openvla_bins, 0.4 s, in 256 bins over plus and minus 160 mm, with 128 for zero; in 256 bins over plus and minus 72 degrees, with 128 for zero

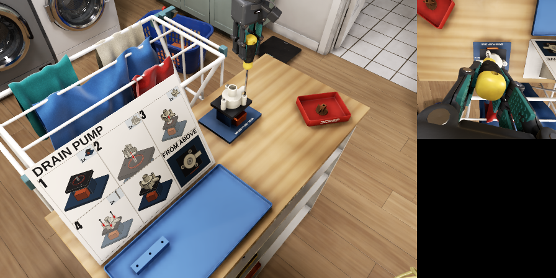R 102 -251 884, 0 63 78, -85 41 -32, 30. Camera 817, 0 -63 -78

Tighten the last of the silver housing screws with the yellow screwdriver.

129 132 135 128 134 135 50
